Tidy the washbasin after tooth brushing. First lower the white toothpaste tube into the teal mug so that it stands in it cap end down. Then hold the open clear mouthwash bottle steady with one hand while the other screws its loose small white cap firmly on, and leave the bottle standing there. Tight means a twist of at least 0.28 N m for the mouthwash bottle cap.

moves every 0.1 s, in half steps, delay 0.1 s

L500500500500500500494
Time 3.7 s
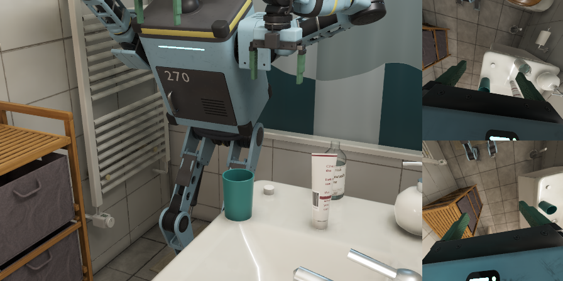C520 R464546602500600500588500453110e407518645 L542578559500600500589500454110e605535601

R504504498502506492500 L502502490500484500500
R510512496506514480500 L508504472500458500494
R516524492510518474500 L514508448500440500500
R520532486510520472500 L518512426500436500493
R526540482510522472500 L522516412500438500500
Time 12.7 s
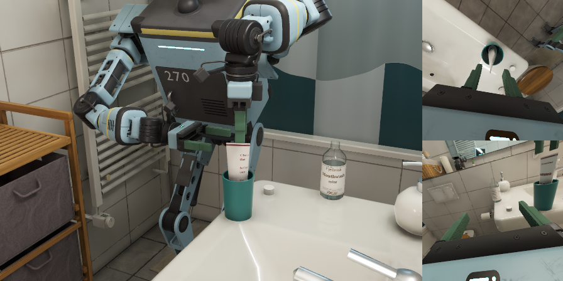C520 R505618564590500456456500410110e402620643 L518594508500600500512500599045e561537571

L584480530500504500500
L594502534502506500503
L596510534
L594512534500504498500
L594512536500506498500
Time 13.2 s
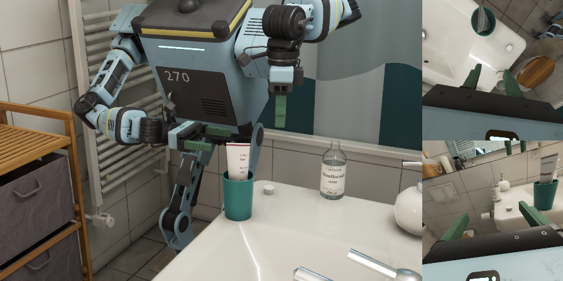C520 R505618564590500456456500410110e402620643 L542591516500600500516500599048e582536580

L594512536500504500504
L594514536502504500500
L590518532502504500500
L584528530500504498500
L564536524500504498500
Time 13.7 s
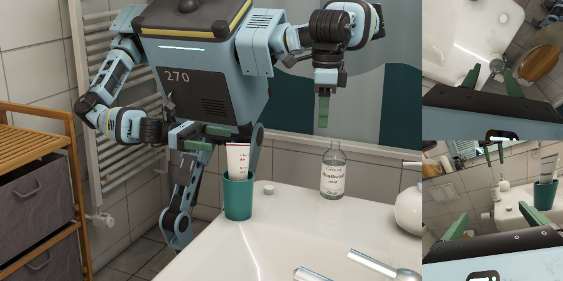C520 R506618564590500456456500410110e402620643 L567595525499600500521500598052e603547591

L536540512500506500500
L514532504502504498503
hold
L500502500500500500500
hold
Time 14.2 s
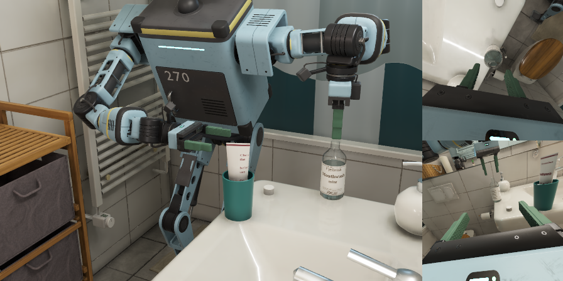C520 R505618564590500456456500410110e402620643 L574603528500600500524500597055e610557596

hold
hold
hold
hold
L500516502500500500497
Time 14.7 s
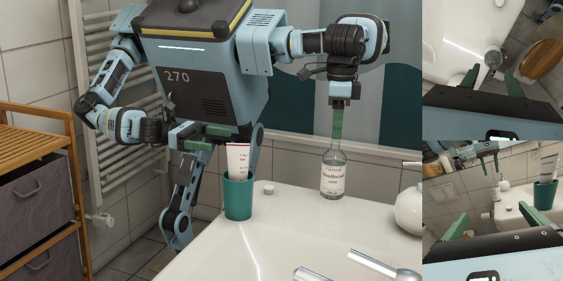C520 R506618564590500456456500410110e402620643 L574603528500600500524500597055e610558596

L500532502
L500540500500500500485
L498536500
L498522502
hold
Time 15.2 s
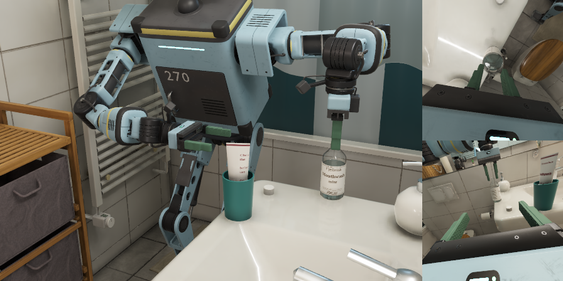C520 R506618564590500456456500410110e402620643 L574611528500600500524500597038e611561596

hold
L500500500500500500462
hold
hold
hold
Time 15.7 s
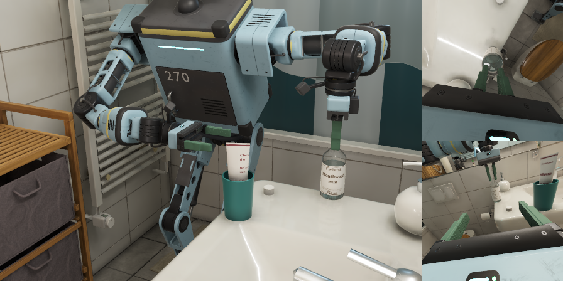C520 R506618564590500456456500410110e402620643 L574611528500600500524500597021e611561596

hold
hold
L500486500
L500470500
L488452506
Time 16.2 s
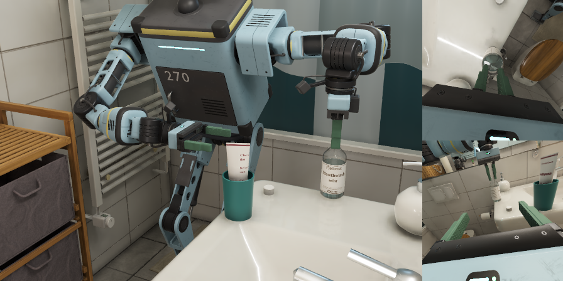C520 R506619564590500456456500410110e402620643 L574609528500600500524500597021e611561596

L472448514e494482496
L450460526e492486492
L430478536
L420490540
L418496542
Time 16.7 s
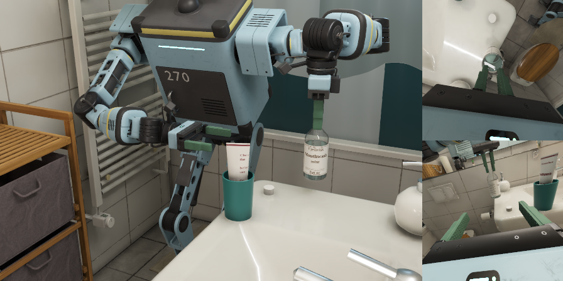C520 R506618564590500456456500410110e402620643 L564600534500600500524500597021e609557595

L418498542
L418498542
L418498542
L418500542
L418500542
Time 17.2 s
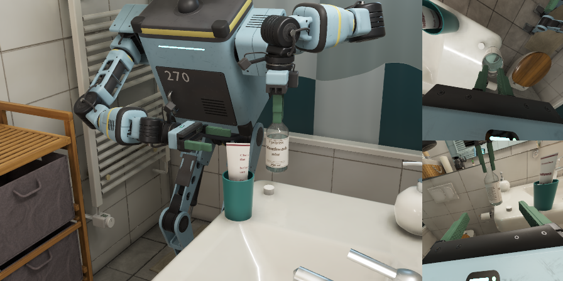C520 R506618564590500456456500410110e402620643 L539600546500600500524500597021e603547592

L418498542
L418498542e448460476
L418500542e446462476
L418500540e438460476
L418498540e436458480
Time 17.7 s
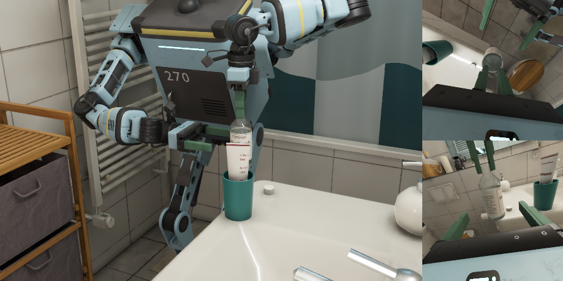C520 R506618564590500456456500410110e402620643 L517600558500600500524500597021e590535586

L426498538e436466482
L436498532
L452498522
L468500516
L482498508
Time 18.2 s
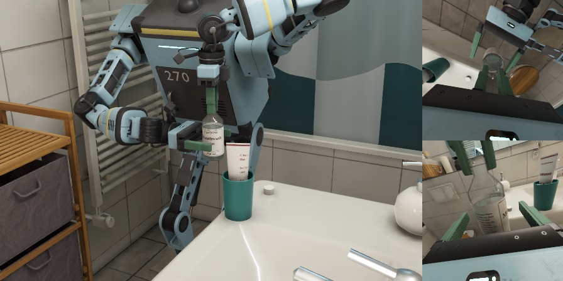C520 R505618564590500456456500410110e403620643 L500600567500600500524500597021e575526582

hold
L500498500
hold
hold
hold
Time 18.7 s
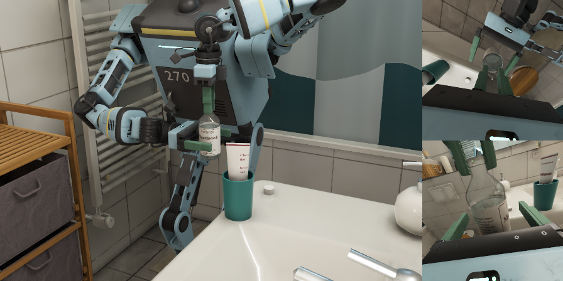C520 R506618564590500456456500410110e402620643 L499600567500600500524500597021e572525581

hold
R500500500500500500473
hold
hold
hold
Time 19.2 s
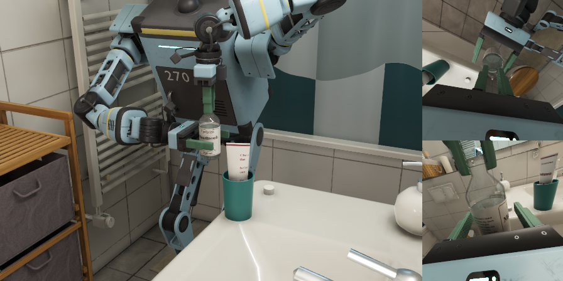C520 R505618564590500456456500410084e402620643 L499600567500600500524500597021e572525581

hold
hold
R500500500500500500460
R500500500500500500460
R500500500500500500460
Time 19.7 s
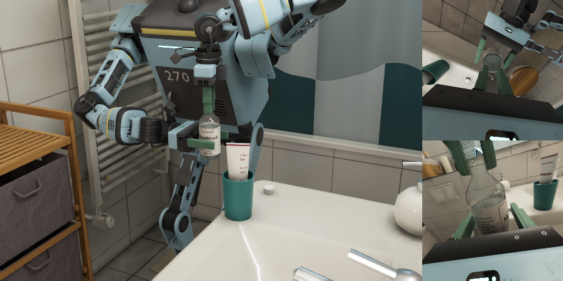C520 R505618564590500456456500410076e402620643 L499600567500600500524500597021e572525581

R500500500500500500460
R500500500500500500490
R500500500500500500490
R500500500500500500490
hold
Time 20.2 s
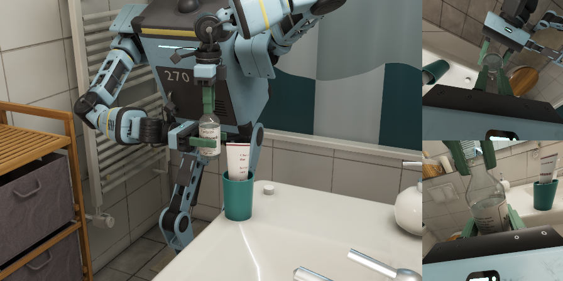C520 R505618564590500456456500410054e403620643 L499600567500600500524500597021e572525581

hold
hold
hold
L500500500500500500529
hold
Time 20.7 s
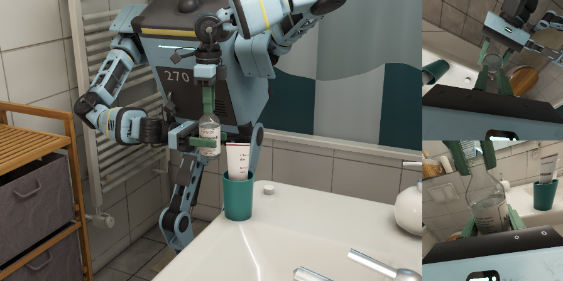C520 R505618564590500456456500410054e403620643 L499600567500600500524500597021e572525581

hold
hold
hold
hold
L500490500
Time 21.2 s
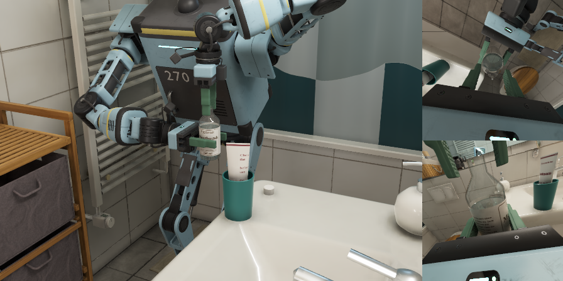C520 R505619564590500456456500410054e403620643 L499600567500600500524500597050e572525581

L500470500
L512460490
L532464474
L550492456
L560530446
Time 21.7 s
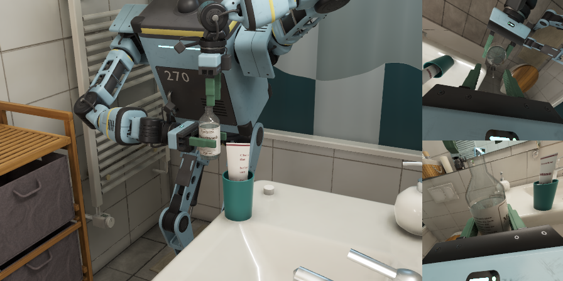C520 R505618564590500456456500410054e403620643 L503592563499600500524500597050e576524584

L564556442e542550492
L564562442e540554492
L564564442e536550496
L564562442e530546498
L564562444
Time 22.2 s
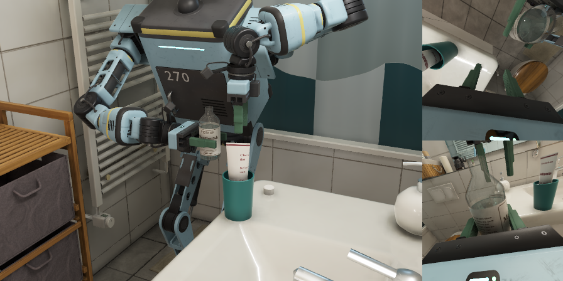C520 R506619564590500456456500410054e403620643 L521608548500600500524500597050e587537582

L560566446
L552574452
L542582462
L528576474
L512560488
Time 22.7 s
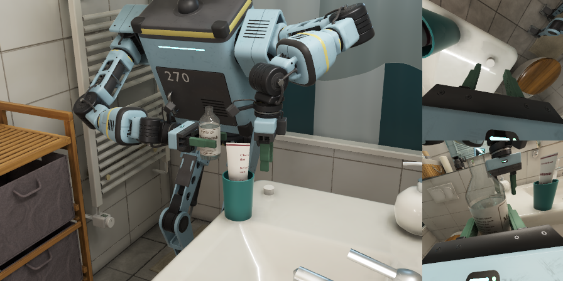C520 R505619564590500456456500410054e402620643 L535628535500600500524500597050e592547581

L504538498
L500516500
hold
hold
L500500502
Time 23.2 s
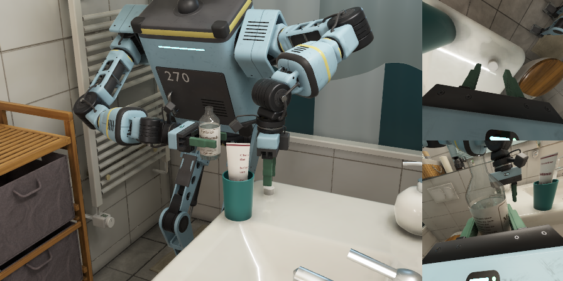C520 R505619564590500456456500410054e402620643 L536635534500600500524500597050e591550579

hold
hold
hold
L500516500
L500532500500500500492
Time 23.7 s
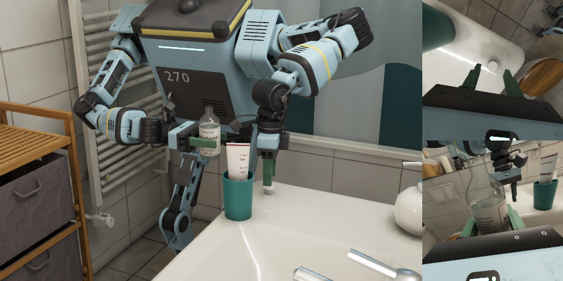C520 R505619564590500456456500410054e402620643 L536635534500600500524500597050e591550579

L502538500
L502534500
L500520500
hold
hold
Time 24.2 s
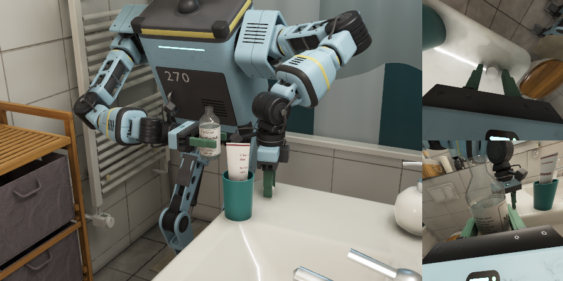C520 R505619564590500456456500410054e402620643 L536643534500600500524500597042e589552578

L500500500500500500460
L500500500500500500460
L500500500500500500462
hold
hold
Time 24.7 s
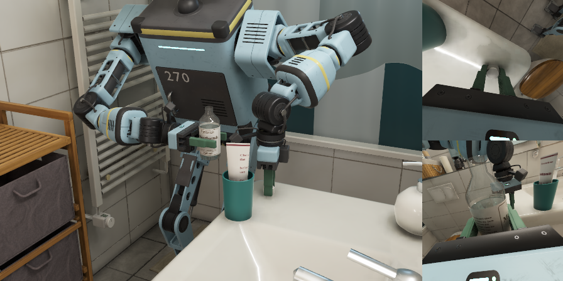C520 R505619564590500456456500410054e402620643 L536643534500600500524500597026e589552577

hold
hold
hold
L500482500
L498460502
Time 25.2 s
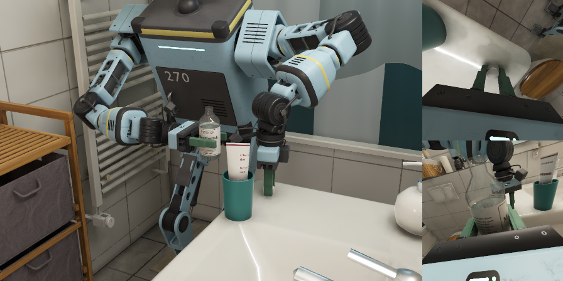C520 R505619564590500456456500410054e402620643 L536643534500600500524500597026e589552577

L494438506
L488424512e514482516
L474420524e506478512
L460422536e496470508
L452428544
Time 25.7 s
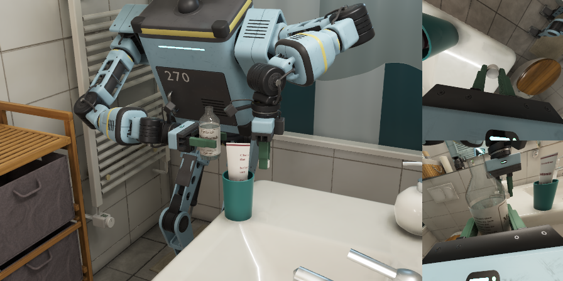C520 R505619564590500456456500410054e402620643 L533626537500600500524500597026e592547581

L448434548
L446436548
L444436550
L444434550
L446436550
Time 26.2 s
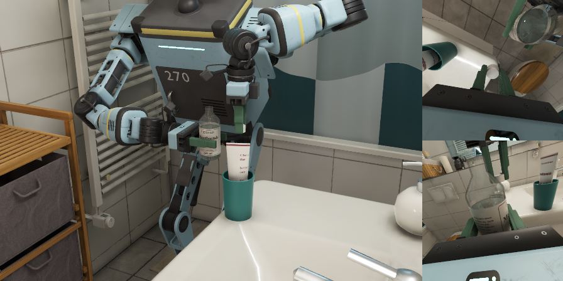C520 R506619564590500456456500410054e403620643 L517605551500600499524501597026e587537582

L446436550
L444440550e464460504
L444456550e460468500
L448478546
L466506530
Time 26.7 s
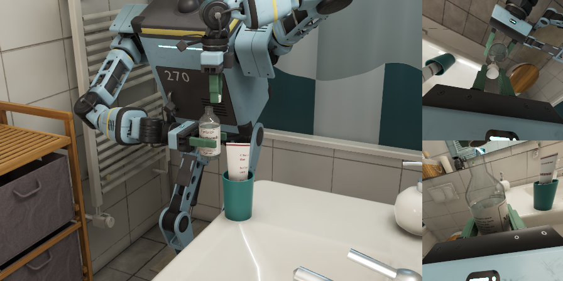C520 R505619564590500456456500410054e403620643 L502591565500600500524500597026e577525584

L486526512
L498524502
hold
L500500500
hold
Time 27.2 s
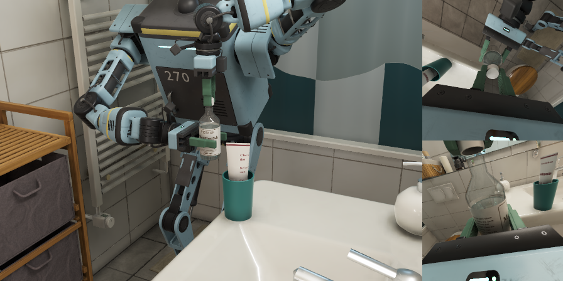C520 R505619564590500456456500410054e402620643 L499594567500600500524500597026e573524583

hold
hold
hold
L500502500
L502504500
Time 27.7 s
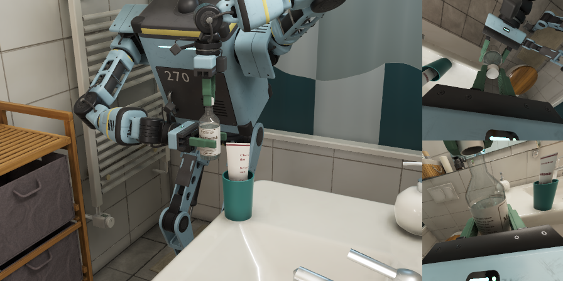C520 R505619564590500456456500410054e403620643 L499594567500600500524500597026e573524583

L502506500
L500508500
L500508500
L500510500
L500510500
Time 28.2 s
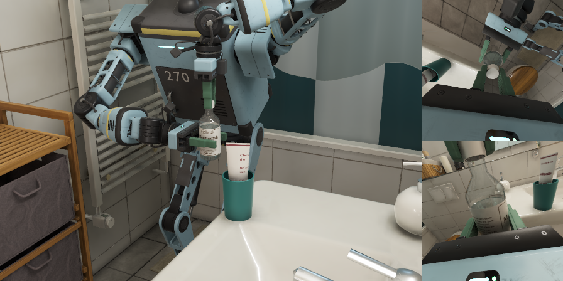C520 R505619564590500456456500410054e403620643 L499596567500600500524500597026e573524582

L500510500
L500510500
L500510500
L500506500
hold
